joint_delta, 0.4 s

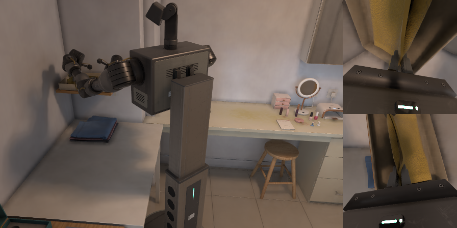R joints 44 -12 -36 86 -18 -86 3, 656 86 417, 67 22 -71, 66 -62 42, 9. L joints 59 2 2 60 -57 -86 -74, 776 213 417, 52 -4 -86, -66 62 -43, 9. Torso joints 934. Base. Camera -945 822 1062, 68 -57 -46, -63 -77 3

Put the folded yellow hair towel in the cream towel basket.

R485496510497501510500497 L496505483491505499499497 B500500500
